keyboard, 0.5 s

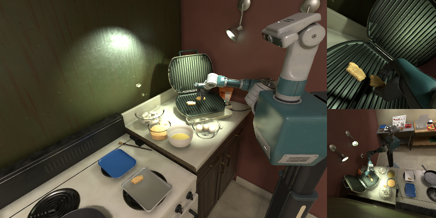R 237 586 1192, -3 99 15, -24 -15 96, 21, tips 15 28 125, 24 64 126, 6 64 125, -10 41 62, -21 40 56. Base. Camera 714, -4 49 87, 100 7 0

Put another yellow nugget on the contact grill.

> d1 f25 w7 e1 x16 thumb -1 -2 0 index 0 0 1 little -1 1 -1
